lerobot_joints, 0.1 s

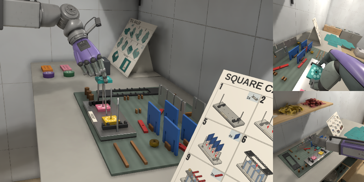R joints -10 85 87 -43 -78 122, 688 -19 959, 40 -5 -91, -12 -99 0, 23, tips 16 14 122, 15 72 123, 7 33 75, -8 30 68, -17 31 61. Torso joints 690. Base. Camera 359 -900 1229, 43 84 -32, 90 -44 4
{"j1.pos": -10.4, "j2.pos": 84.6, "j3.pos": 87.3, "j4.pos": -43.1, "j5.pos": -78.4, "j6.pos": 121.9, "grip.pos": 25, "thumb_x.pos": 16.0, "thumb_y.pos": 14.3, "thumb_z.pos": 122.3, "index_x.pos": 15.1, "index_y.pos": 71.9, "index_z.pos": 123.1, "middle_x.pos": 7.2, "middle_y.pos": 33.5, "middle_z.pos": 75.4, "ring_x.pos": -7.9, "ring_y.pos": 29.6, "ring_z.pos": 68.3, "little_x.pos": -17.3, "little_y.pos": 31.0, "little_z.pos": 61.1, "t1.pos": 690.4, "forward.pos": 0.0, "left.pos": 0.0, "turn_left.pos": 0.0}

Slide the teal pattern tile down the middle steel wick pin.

{"j1.pos": -10.3, "j2.pos": 84.2, "j3.pos": 91.6, "j4.pos": -43.2, "j5.pos": -78.1, "j6.pos": 122.2, "grip.pos": 9, "thumb_x.pos": 16.2, "thumb_y.pos": 21.9, "thumb_z.pos": 121.2, "index_x.pos": 16.0, "index_y.pos": 63.2, "index_z.pos": 122.1, "middle_x.pos": 7.0, "middle_y.pos": 33.1, "middle_z.pos": 75.1, "ring_x.pos": -8.4, "ring_y.pos": 29.7, "ring_z.pos": 66.7, "little_x.pos": -16.3, "little_y.pos": 30.9, "little_z.pos": 61.6, "t1.pos": 690.5, "forward.pos": 0.1, "left.pos": 0.0, "turn_left.pos": 0.0}
